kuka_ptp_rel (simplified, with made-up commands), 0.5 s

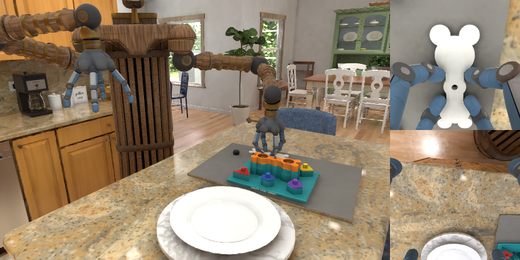R joints 48 105 -76 117 110 -95 -17, 569 -146 352, 0 0 -100, 0 100 0, 195, tips 0 -110 179, 109 0 179, 0 109 179, -109 0 179. L joints 97 85 -106 116 78 -78 20, 463 587 31, 0 0 -100, -100 2 0, 47, tips 0 33 179, 34 0 179, 0 -34 179, -34 0 178. Torso joints 402. Base. Camera 1589 2 543, -93 18 -31, 20 98 -3

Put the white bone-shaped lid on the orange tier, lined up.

L: GRIP(35.9)
L: SET_thumb({thumb_x 0.0, thumb_y -6.9, thumb_z -1.2})
L: SET_index({index_x -6.6, index_y -0.3, index_z -1.3})
L: SET_middle({middle_x 0.2, middle_y 4.8, middle_z -1.2})
L: SET_ring({ring_x 5.4, ring_y 0.1, ring_z -0.6})
